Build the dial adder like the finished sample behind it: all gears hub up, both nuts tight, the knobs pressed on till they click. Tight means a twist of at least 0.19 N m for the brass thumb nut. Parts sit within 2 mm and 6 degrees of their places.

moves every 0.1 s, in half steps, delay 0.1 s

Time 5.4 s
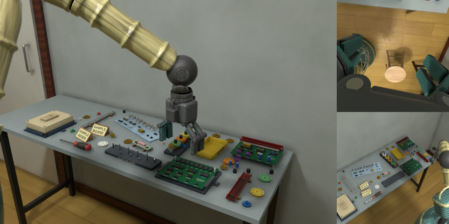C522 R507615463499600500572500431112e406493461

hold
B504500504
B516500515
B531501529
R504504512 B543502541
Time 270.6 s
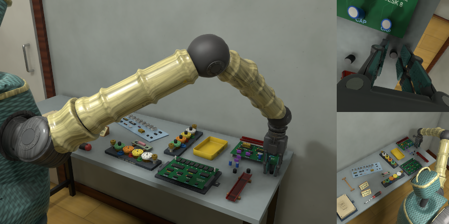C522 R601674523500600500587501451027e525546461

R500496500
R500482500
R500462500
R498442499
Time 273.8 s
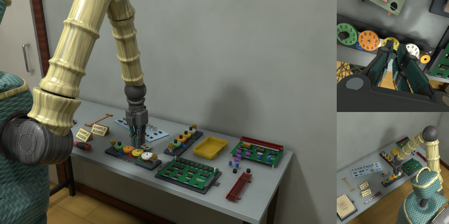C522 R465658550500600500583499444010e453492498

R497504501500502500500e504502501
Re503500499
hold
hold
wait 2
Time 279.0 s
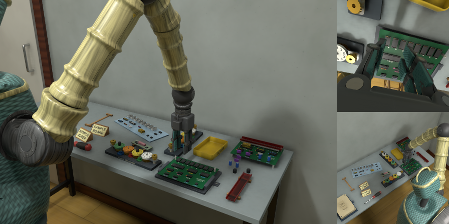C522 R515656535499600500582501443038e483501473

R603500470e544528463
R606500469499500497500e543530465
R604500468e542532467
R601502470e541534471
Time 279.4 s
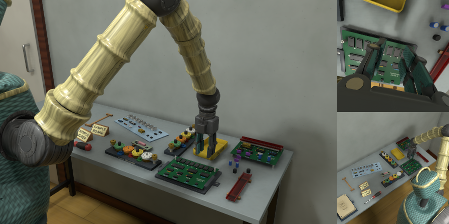C522 R538656529499600500582501443038e494507463

R592506472e539536476
R579510476e536534484
R555514484e528526493
R531516492e518518503
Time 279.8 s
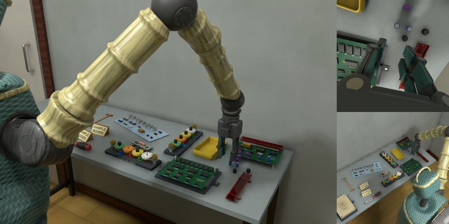C522 R558657523499600500582501443038e503515457

R511512498e508510507
Re500502504
hold
hold
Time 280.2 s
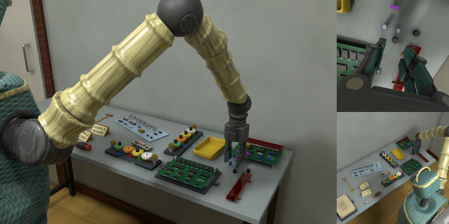C522 R562660521500600500582500443038e506518457

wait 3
R497498501
hold
hold
R498506499500504500484
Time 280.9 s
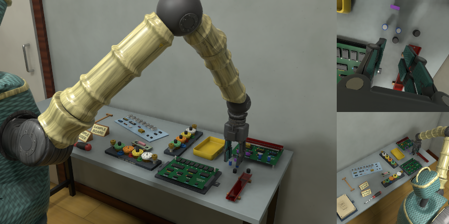C522 R562660522500600500582500443038e505518457

R498514499500510500500
R500524500500512500500
R500530500500510500500
R500530500500506500500
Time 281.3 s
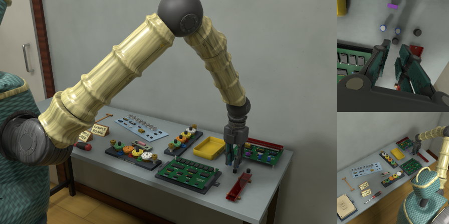C522 R562664522500600500578500438022e506519460

R500530500
R497530501
R497530501
R498522499
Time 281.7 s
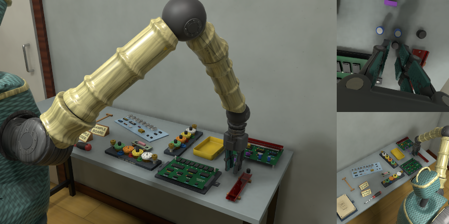C522 R562671522500600500577500437022e509522463

R500512500
R499504502
hold
hold
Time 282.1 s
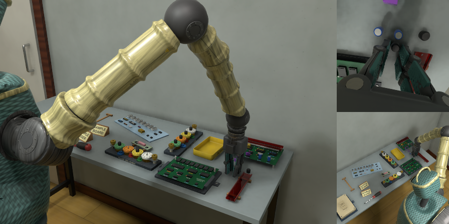C522 R562674522500600500577500437022e510524465

hold
R498498499500500500487
R499498497
hold
hold
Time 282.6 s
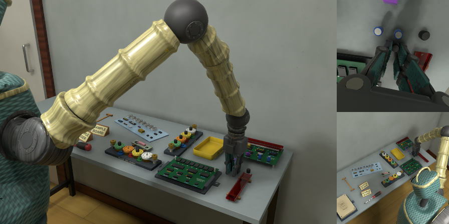C522 R562674521500600500577500437015e510524464

R500490500
R499472502500500500494e490486488
R497452501e482476480
R498436499e475470476
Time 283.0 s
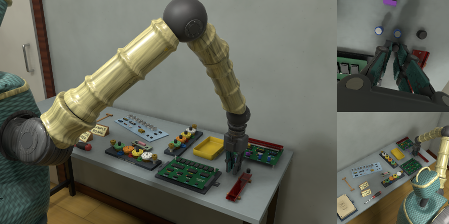C522 R562670522500600500577501437015e509523463

R482434504e467462479
R453440510498498499500e459456491
R425456517
R405474520500498500500
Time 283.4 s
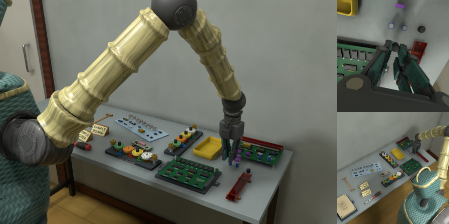C522 R556657523501600500578500437015e502514459

R393490522499496502500
R391498523
R393500524499498502500e459468525
R393500524502496501500
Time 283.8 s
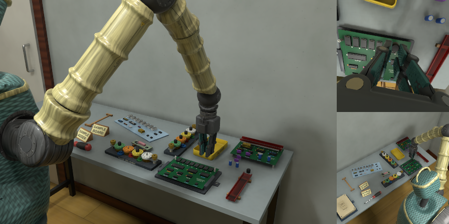C522 R533655528501600499579499439015e490505465

R391500523
R391498523501498503500
R392498526499498502500
R395498523499496502500
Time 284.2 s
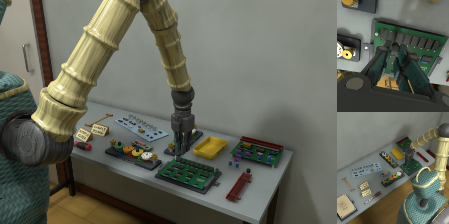C522 R509655532501600500580499440015e479498472

R393500524
R393500524502496501500e449482532
R398504521
R409508519501498503500
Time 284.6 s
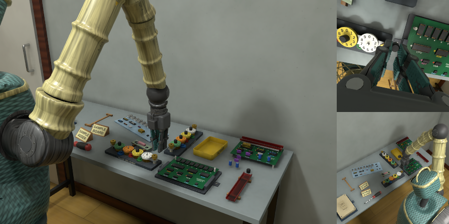C522 R486655537501600500582499443015e466492482

R432512517501498503500
R460516511
R481514506
R493508502
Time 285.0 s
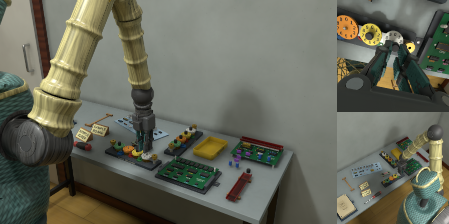C522 R473658539501600500582499443015e458491490

hold
hold
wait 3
R502500501
hold
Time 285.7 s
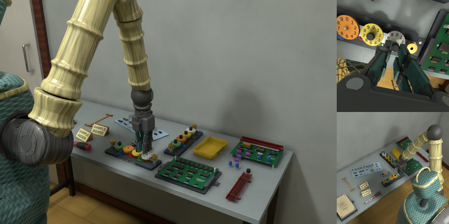C522 R473659540500600500582500443015e459492491

hold
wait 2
R497500501
R497504501
R497508501
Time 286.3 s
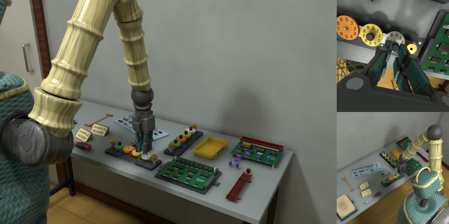C522 R473659540500600500582500443015e459492491

R500510500
R500510500
R500510500
R498510499
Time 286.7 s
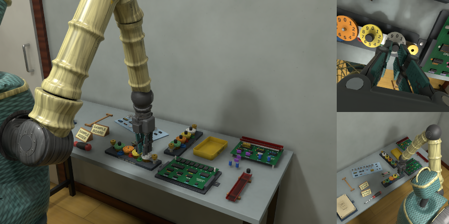C522 R473661540500600500582500443015e459493493

R498510499
R500510500
R500510500
R500510500
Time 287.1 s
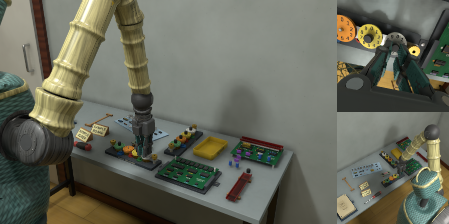C522 R473663540500600500582500443015e460494496

R500508500
R500498500
R500498500
hold
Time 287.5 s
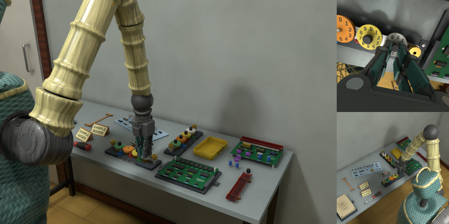C522 R473664540500600500582500443015e460495497

hold
hold
hold
R500498500500500500510
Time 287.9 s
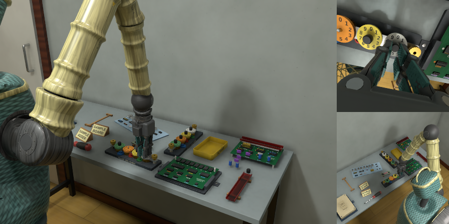C522 R473664540500600500582500443015e460495497

R500498500500500500505
hold
hold
R500496500
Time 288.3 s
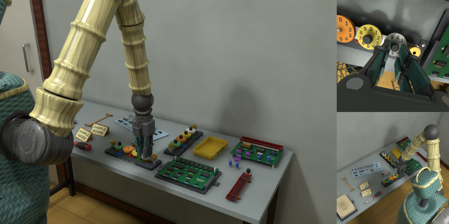C522 R473664540500600500582500443020e460495497

R500482500
R507468498500500500518
R532464495
R559468490
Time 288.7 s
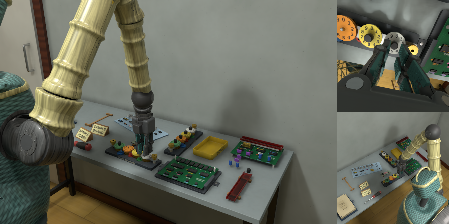C522 R474660540500600500582500443022e460493493

R583482489
R597492485
R602498485
R602500485
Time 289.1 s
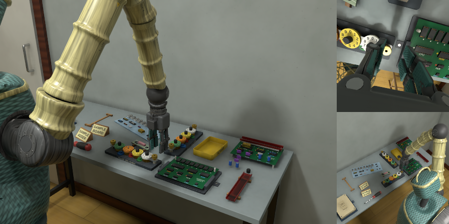C522 R490656537499600500582501443038e469494481

R600500484e553524467
R602500485499500497500e553526467
R602500485
R602500485
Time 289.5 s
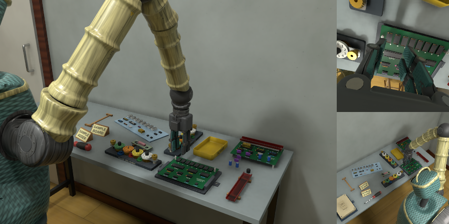C522 R513655534499600500582501443038e482499472

R599500486
R602500485
R599500486
R602500485e545536476
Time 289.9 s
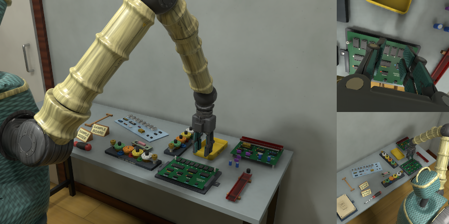C522 R535655531499600500582501443038e492506466

R600500484e545538476
R600500484e543540482
R599502486e540542485
R594504488e538542489
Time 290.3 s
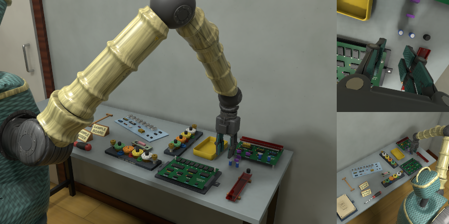C522 R558656527499600500582501443038e502515460

R581508488e536540494
R563512492e528532500
R538514495e520524503
R518514498e511516504
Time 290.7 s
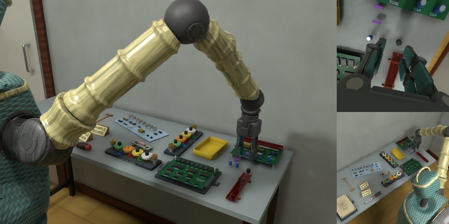C522 R576658525499600500582501443038e511524458

Re505506504
hold
R497498501
hold
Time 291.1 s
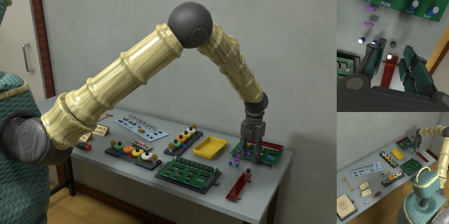C522 R578659525500600500582500443038e512526459

hold
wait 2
R496498500
hold
R498498499
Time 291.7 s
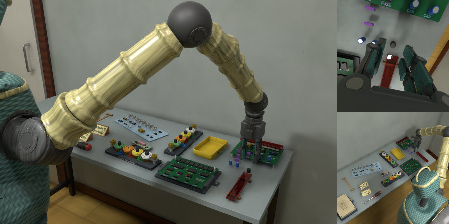C522 R578660525500600500582500443038e512526459

hold
R500498500500500500489
R500504500
R499512502
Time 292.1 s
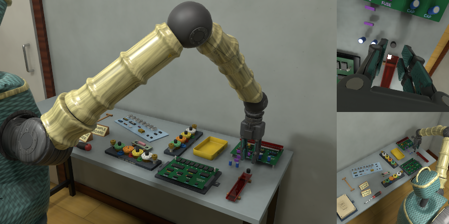C522 R578660525500600500582500443027e512526459

R499522502
R500528500
R500528500
R500528500
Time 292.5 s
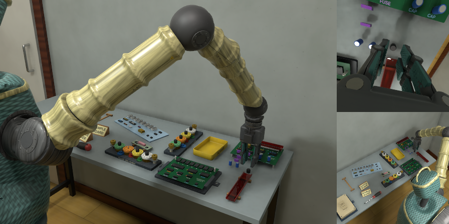C522 R578665525500600500582500443027e514528460

R498532499
R498534499
R500528500
R499516502
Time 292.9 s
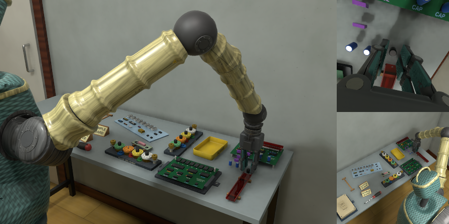C522 R579672524500600500582500443027e516531463

R497506501
hold
hold
hold
R500500500498500499480
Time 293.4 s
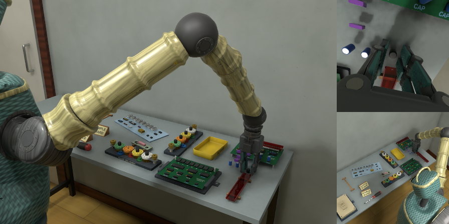C522 R579674525500600500582500443027e517533463

hold
R497498501500500500500
hold
hold
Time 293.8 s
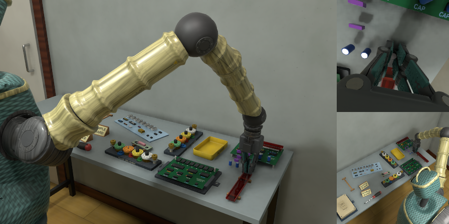C522 R579674525500600500582500443011e517533464

hold
R497494501500500500495e501500492
R498476499
R498458499
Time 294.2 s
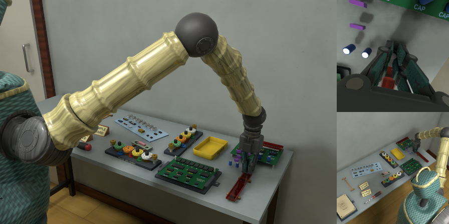C522 R578673525500600500582500443011e517533463

R497440501
R490434505
R462436511
R434448518e458450497
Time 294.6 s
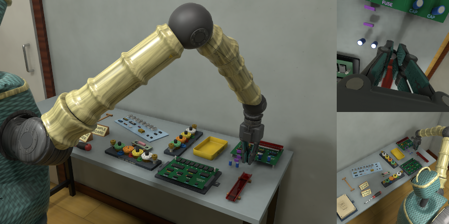C522 R577661525500600500582500443011e513527460

R409468526e457450507
R395486529e456454520
R391496529e454458525
R391500529
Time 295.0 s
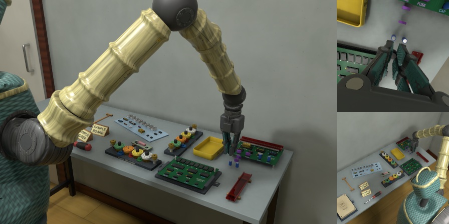C522 R557655531501600500582499443011e503515462

R393498530
R393498530
R390498531
R391498529e456470533
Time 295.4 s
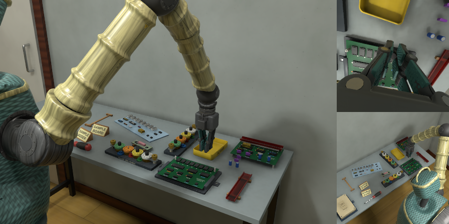C522 R533655537501600499582499443011e492507470

R393498530
R393500530
R393500530
R391498529
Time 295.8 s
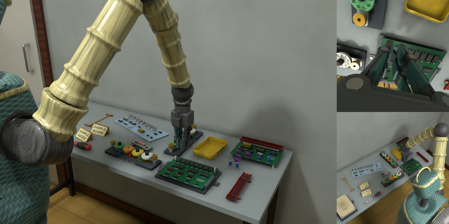C522 R509655543501600499582499443011e480500480

R393498530
R393498530
R392498532e449486532
R392498532e450488530
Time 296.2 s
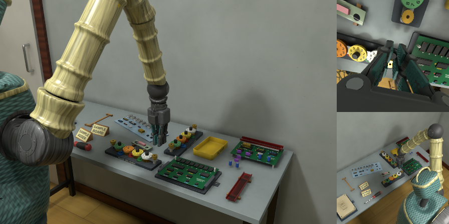C522 R486655549501600499582499443011e466495490

R393500530e444488535
R395502529e444490536
R407506527e451496535
R425512523e462500533
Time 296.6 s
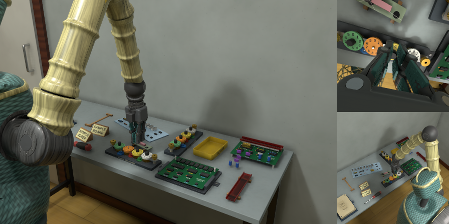C522 R463656555501600499582498443011e452492499

R452516514503500503500e481506527
R476516508e497506520
R492510505
hold
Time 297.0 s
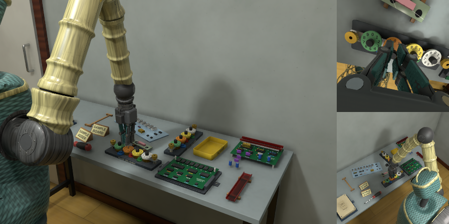C522 R454659557500600500582500443010e446493505

hold
hold
hold
R501500498
R501502498
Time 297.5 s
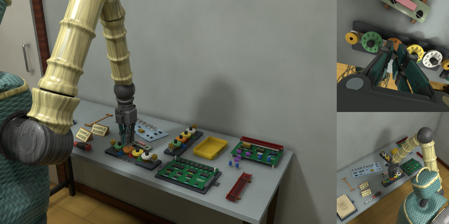C522 R454659558500600500582500443010e446493506

R501506498
R500510500
R500512500
R500510500
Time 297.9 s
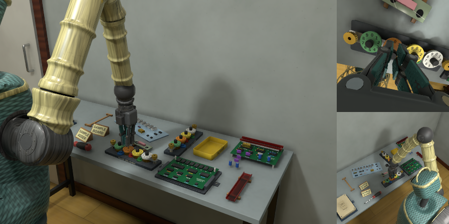C522 R454660558500600500582500443010e447494507

R500510500
R500512500
R500512500
R500510500
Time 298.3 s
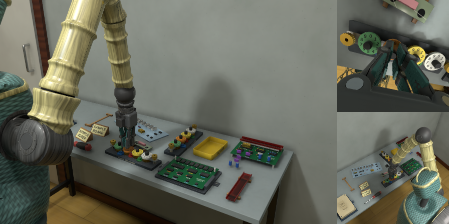C522 R454663558500600500582500443010e447495509

R500510500
R500510500
R500512500
R500516500
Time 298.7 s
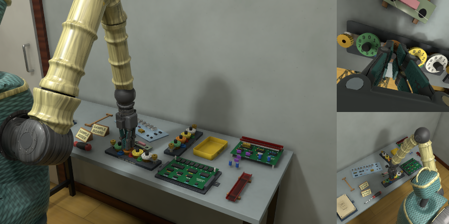C522 R454664558500600500582500443010e447496511

R501520498
R501526498
R501502503
R500502500
